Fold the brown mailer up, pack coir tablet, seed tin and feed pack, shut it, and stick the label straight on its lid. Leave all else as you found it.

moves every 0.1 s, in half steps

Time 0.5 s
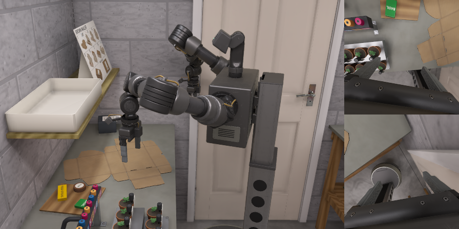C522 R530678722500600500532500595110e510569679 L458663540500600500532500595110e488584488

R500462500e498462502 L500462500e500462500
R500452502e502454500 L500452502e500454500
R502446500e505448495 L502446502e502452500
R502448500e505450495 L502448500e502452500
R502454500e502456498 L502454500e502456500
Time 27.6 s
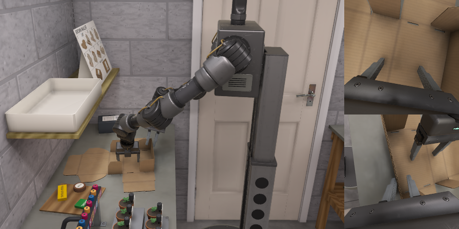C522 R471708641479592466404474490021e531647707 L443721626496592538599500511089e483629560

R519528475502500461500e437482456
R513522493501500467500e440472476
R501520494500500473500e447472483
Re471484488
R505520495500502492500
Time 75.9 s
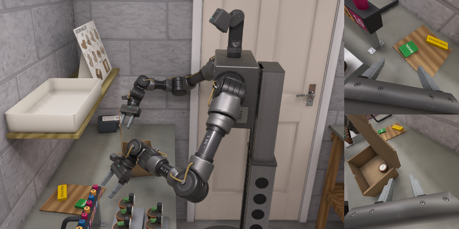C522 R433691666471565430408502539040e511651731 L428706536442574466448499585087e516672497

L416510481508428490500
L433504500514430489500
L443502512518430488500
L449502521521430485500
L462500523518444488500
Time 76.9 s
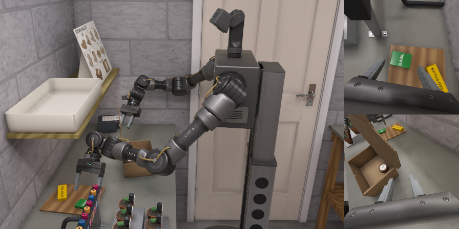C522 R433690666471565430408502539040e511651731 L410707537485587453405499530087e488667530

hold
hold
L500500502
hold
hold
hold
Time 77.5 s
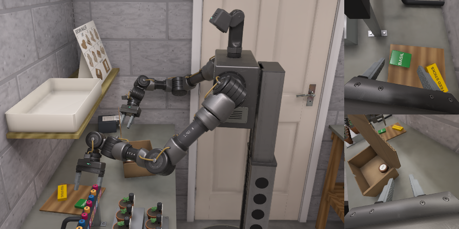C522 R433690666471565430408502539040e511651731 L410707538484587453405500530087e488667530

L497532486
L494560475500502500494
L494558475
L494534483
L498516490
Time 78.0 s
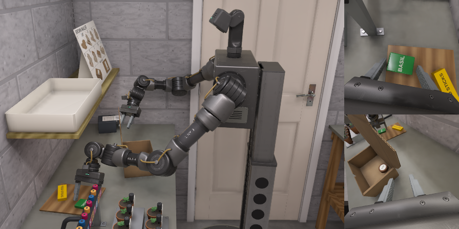C522 R433690666471565430408502539040e511651731 L409718533484587453405500531081e490669532

L502504498500500500494
hold
L500500500500500500494
hold
L500500500500500500494
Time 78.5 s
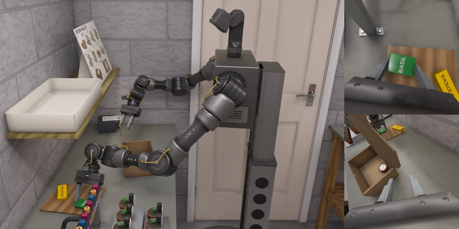C522 R433690666471565430408502539040e511651731 L409718533484587453405500531069e490669532

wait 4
L500498498
hold
L500498498
hold
hold
hold
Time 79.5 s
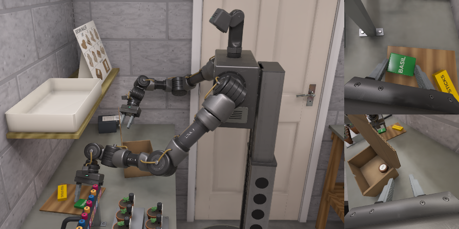C522 R433690666471565430408502539040e511651731 L409718532484587453405500531069e490669532

L502480500
L504462499498504502500
L518454496490526512500
L539460500482550520500
L566474512480564523500
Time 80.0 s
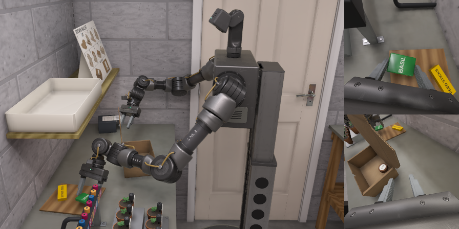C522 R433691666472565430408502539040e510651731 L412710532469582451412495548069e496671520

L588488528484568520500
L601492550489570515500
L607486569494570510500
L612478582499568504500
L607470587505564503500
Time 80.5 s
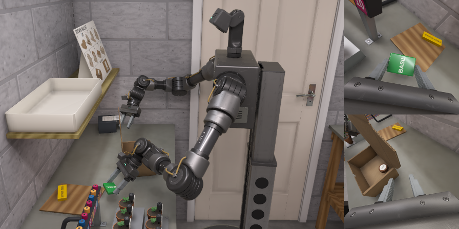C522 R433690666471565430408502539040e510651731 L438705546435572475457492590069e510664491

L594466602509556502500
L575466617508546500500e486498509
L541472630507532496500e487550564
L514478640505524493500e484574604
L501480643500522498500e460556615
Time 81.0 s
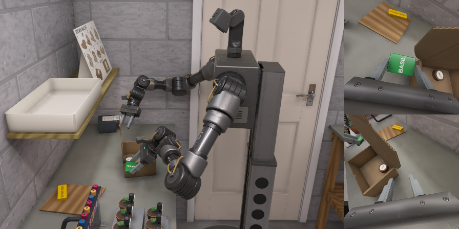C522 R433690666471565430408502539040e511651731 L454698576432573505492486599069e508668499

L498476642493528506500e438524610
L502478641486536511500e427500604
L510484639481542514500e432488603
L515500632480542511500e456496600
L518520619482534500500e496524601
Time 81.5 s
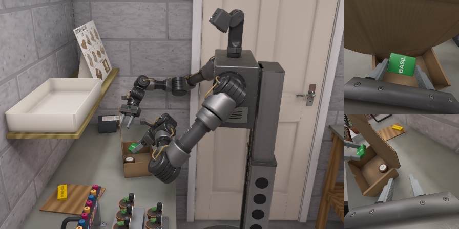C522 R433690666471565430408502539040e510651731 L455694613429569518525501597069e491669527

L521546586487504478500e555568611
L524566552490476455500e595584627
L525576538493464440500e606568637
L523576538497466439500e588540630
L516570525500478461500e554518578
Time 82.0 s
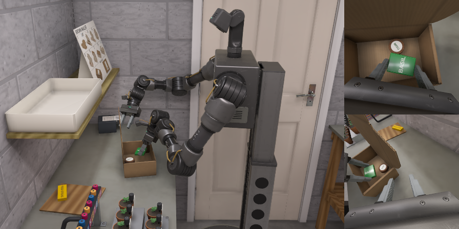C522 R433690666471565430408502539040e511651731 L460709630460591504512500599069e511685560

L508558507499490486500
L501540494
L501526494
L500512498502500500500
L500506500
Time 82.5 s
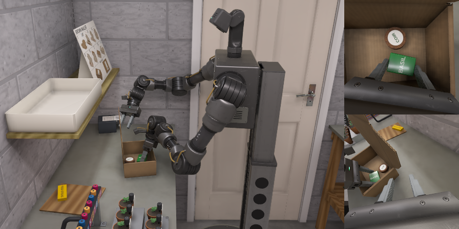C522 R433690666471565430408502539040e510651731 L461719631465594503508500600069e514686562

hold
hold
hold
L500500500500500500500
hold
hold
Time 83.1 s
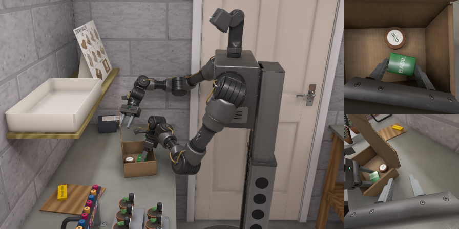C522 R433691666471565430408502539040e511651731 L461719631465594503508500600069e514686562

hold
L500500498500500500514
hold
L500500498500500498500
hold
hold
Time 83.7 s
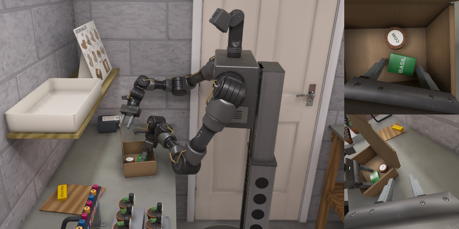C522 R433690666471565430408502539040e511651731 L461719631466594503508500600083e515686562

hold
L500498500
L500492500
L495478497508504507500
L482454492526516523500
L473434488539526537500
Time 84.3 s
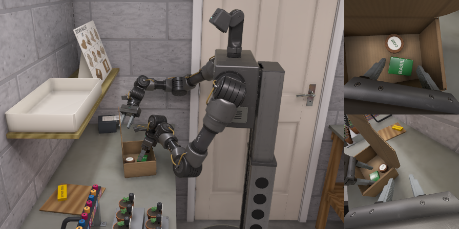C522 R433691666471565430408502539040e511651731 L458712630457589516516490598083e516687558

L472422484543528546500
L474420477542526550500
L478422458537522549500
L483434430531514540500
L490462398524504527500
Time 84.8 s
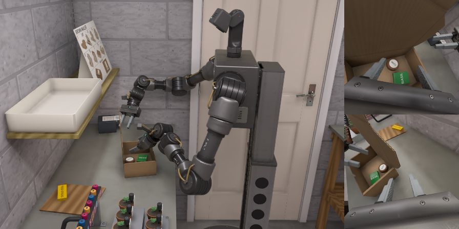C522 R433691666471565430408502539040e511651731 L453694618434556550541471587083e523689528

L499488375518496515494
L507500365508496507500
L512504366497502503500
L516508366488506501494e508406351
L508510369484508500500
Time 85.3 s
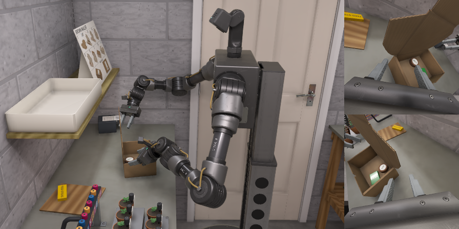C522 R433690666471565430408502539040e511651731 L455694583432553550543473586071e531674491

L485512376482508500494
L451516396481504498500
L409522430482496492494
L378524457483488489500
L370524469486484491494
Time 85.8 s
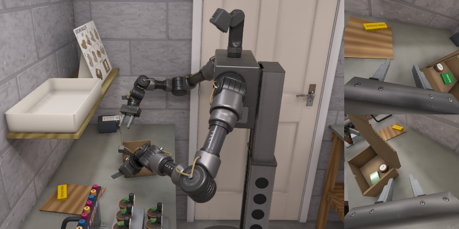C522 R433690666471565430408502539040e511651731 L435699562434563540540485590054e520657479

L372522467486482493500
L373520462488482492494
L373518460489480494500
L372518458490478494494
L372518458490478492500e418484567
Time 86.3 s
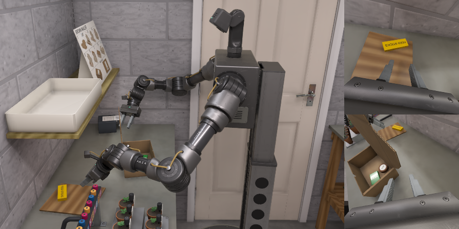C522 R433690666471565430408502539040e511651731 L401705552433571522523491597041e500658494

L374514458490476490494e412472575
L378510459490474490500
L392510464489474488494
L403510470489476488500
L432504478490482492494
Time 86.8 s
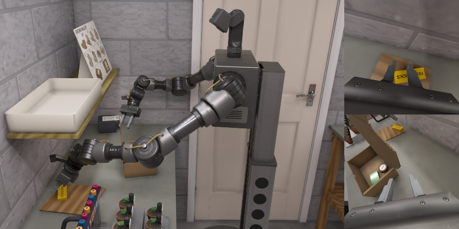C522 R433690666471565430408502539040e511651731 L372707543438578502501498600024e478648516

L469500490
L495500497498498500494
hold
L502502500500500500494
hold
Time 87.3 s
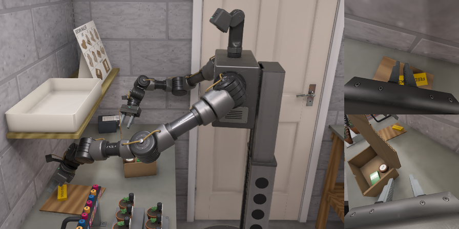C522 R433690666471565430408502539040e511651731 L371708542439579500499500600011e474646521

L498500502500500500497
hold
hold
L504516501
L511544504
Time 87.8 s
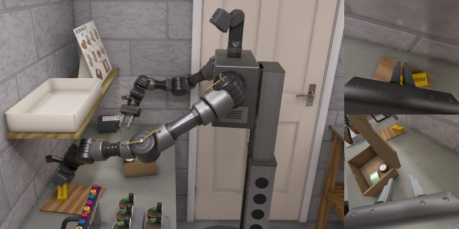C522 R433690666471565430408502539040e511651731 L371710542439579500499499600007e474646522

L514556507
L511542504498500500503
L521522502500500500503
L540508504500500500497
L558502512
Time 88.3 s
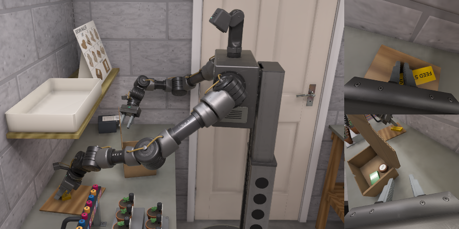C522 R433691666471565430408502539040e511651731 L378718544439579499499500600010e479652520

L567500524e543532452
L562502542e534528470
L551502554e523524493
L534490544e514514499
L515476513500500500540e506500490
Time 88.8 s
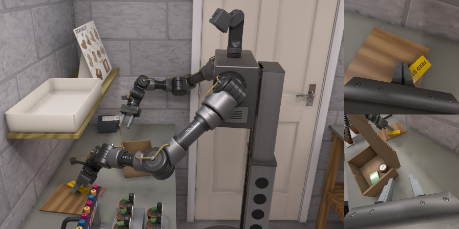C522 R433690666471565430408502539040e510651731 L391716554438579499499500600003e487659514

L503470493500508502540
L502478498499522506540
L504484507498534509540
L507488513497538507535
L508488517501536504500
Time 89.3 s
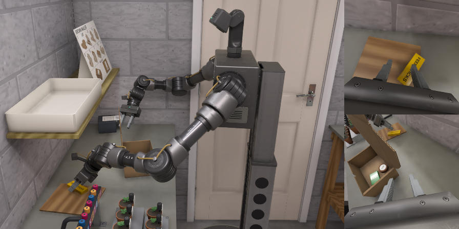C522 R433690666471565430408502539040e510651731 L392711554436576513523502597055e488657507

L512490518500536502500
L514492517500536498500
L514490515499536496500
L512488518501536494500
L514488519500536492500
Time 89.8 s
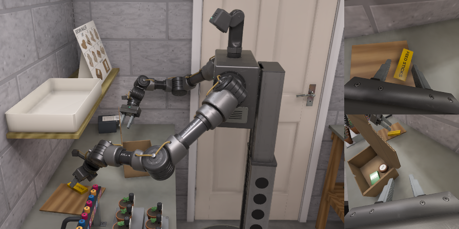C522 R433690666471565430408502539040e511651731 L395709559446577533553501585056e487652503

L511492514498526492500
L506496507499512496500
hold
hold
L500504500500502500500
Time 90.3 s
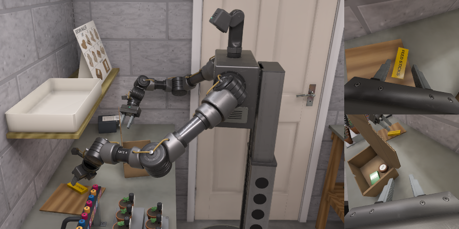C522 R433690666471565430408502539040e511651731 L396708560451579537560500580056e485650504

L493528508500506500500
L487552515500508500494
L485552518
L488532511
L493512506498500500494
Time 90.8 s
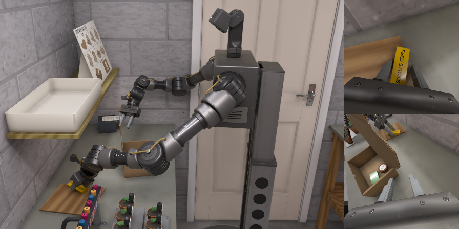C522 R433691666471565430408502539040e511651731 L393718563453579539564500577044e482652511

hold
L502500500500500500494
hold
L500500498500500500494
hold
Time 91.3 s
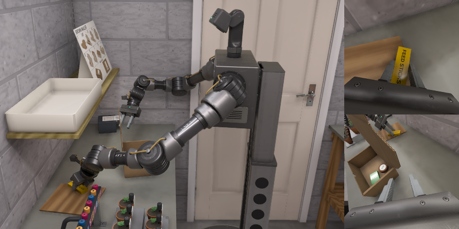C522 R433690666471565430408502539040e511651731 L393718563453579539564500577036e482652511

hold
hold
L500480500500500500494
L506460499502500502500
L536440488509496502500
L574434476515494503500e563500404
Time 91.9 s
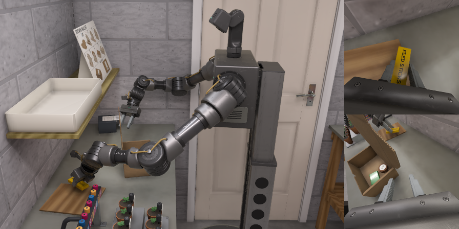C522 R433691666471565430408502539040e511651731 L396711563452578540563499578036e485651506

L609448472517490504500
L627472480517486502500
L630492502511478502500
L629502521504470501500
L628508533500462502500
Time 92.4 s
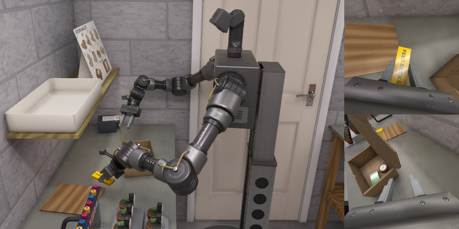C522 R433690666471565430408502539040e511651731 L427704560442572538548492587036e508656485

L624506532500458502500
L612500525502462502500
L598492519507468503500
L580490517506474501500
L549492516504484499500e557550528
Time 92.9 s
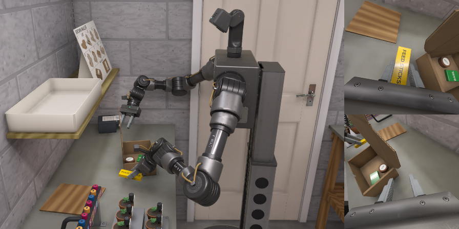C522 R433690666471565430408502539040e510651731 L455703567432571521519489598036e526668486

L518492519502492500500e527536531
L505494521504496499500e501518524
L501494522503496497500e482508520
L499488533504498499500e499530543
L498480548507500503500e566586606
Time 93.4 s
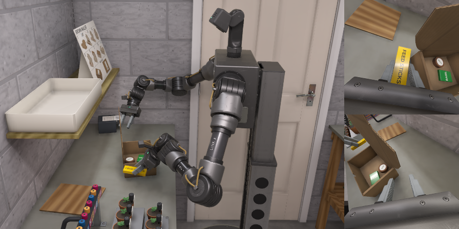C522 R433690666471565430408502539040e511650731 L457701573432571520514486598036e528675494

L504492526504496499500e634616663
L510500500501490496500e603572623
L509498496501490496500e520516535
L502492508502494498500e468490486
L501498514503496497500e467492491
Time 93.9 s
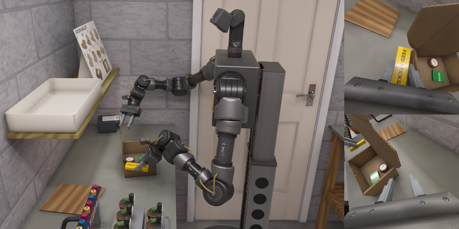C522 R433690666471565430408502539040e511651731 L459699577433572518508483598036e542689515

L504496526503496497500e474500510
L510482563503492493500e461514558
L510472604499490488500e438518608
L500490623492488483500e418508631
L489522619485486479500
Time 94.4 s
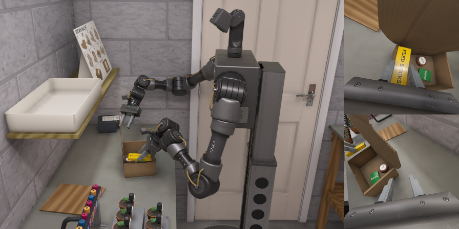C522 R433690666471565430408502539040e511651731 L460696596437577513499483599036e528691533

L484564594481480469500
L486596567477474460500
L493592534483480471500
L499568513
L500544498
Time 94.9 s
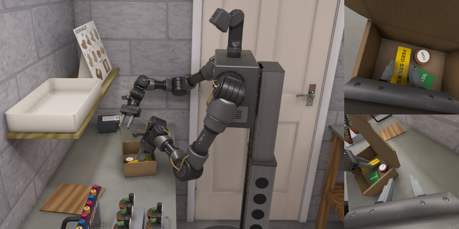C522 R433691666471565430408502539040e511651731 L457715612456590491481500598036e516688553

L501528496
hold
L500508498500500498500
hold
hold
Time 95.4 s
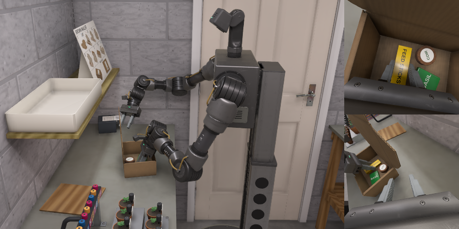C522 R433690666471565430408502539040e511651731 L457719611456589492482500598036e515688550

hold
L500502498500500498514
hold
L500500500
hold
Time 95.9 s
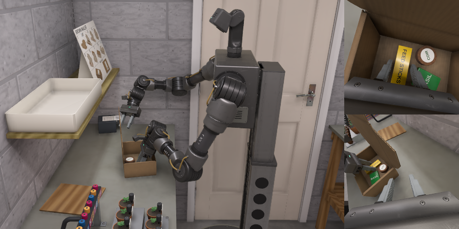C522 R433691666471565430408502539040e511651731 L457719611457590492482500598050e516688551

hold
hold
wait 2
R500498500 L500498500
R500488500e500490500 L500488500e502490500
R500474500e500474500 L500474500e502476500
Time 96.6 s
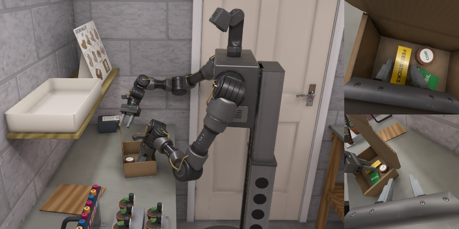C522 R433689666471565430408502539040e510650731 L457717611457590492482500598050e516687551

R502462500e500462500 L502460500e502464500
R502452500e500456502 L502450500e503460503
R500448500e498454502 L500448500e503460505
R500456500e498458500 L500458500e502460502
R500460500e500460498 L500462500e502458498
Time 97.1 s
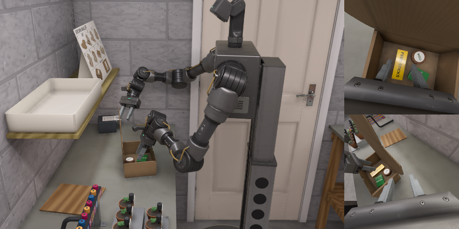C522 R433677666471565430408502539040e510639731 L457705611457590492482500598050e516677552

R500458500e500458500 L500458498e500458498
R500458498e500458500 L500458498e500458498
R502460500e500460500 L500460500e500458498
R502458500e500458500 L500458500e500458500
R500458500e500458500 L500458500e500458500
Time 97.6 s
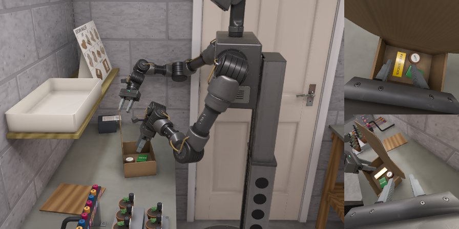C522 R433665666471565430408502539040e510628731 L457694611457590492482500598050e516666552

R500458500e500458500 L500458500e502458500
R500458500e500458500 L500458500e502458500
R500460500e500458500 L500460500e500458498
R500470500e502464498 L502470500e499458494
R500482500e502474498 L500482500e498468492
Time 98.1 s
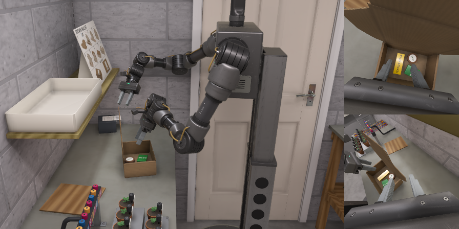C522 R433656666471565430408502539040e510617731 L457684611457590492482500598050e516655552

hold
hold
hold
hold
hold
R496524499 L497500458510526510500
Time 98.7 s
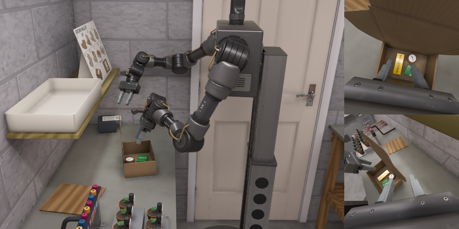C522 R433656666471565430408502539040e511616731 L457684611457590492482500598050e516653551

R491550498 L493502413521550522494
R490564492 L491500385521562528500
R488562490 L492494377514566528500
R487562497 L488494382508568527494e521422297
R488564503 L482494391504568528496e518406320
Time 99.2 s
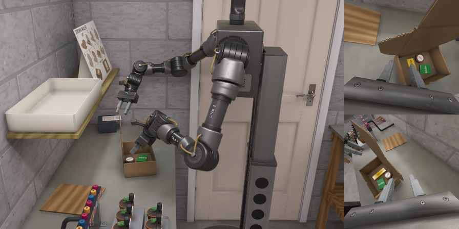C522 R430671665472565430408502539040e509619725 L455684585444577530535489593041e525646505

R489566505 L461494406503568532500
R489560496 L447496428505560532500
R492538473500502502500 L452498478505538521500
R500518451 L467502528
R501506440 L478504560
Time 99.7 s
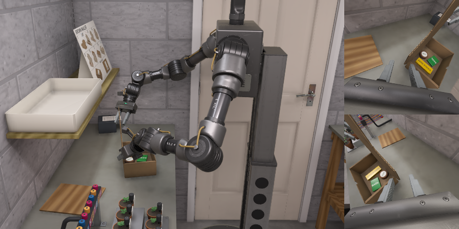C522 R428683660471565430408501540040e507623718 L444684573448565555571498570040e524634488

R504502444 L483502561
R502500463 L490500539
hold
hold
hold
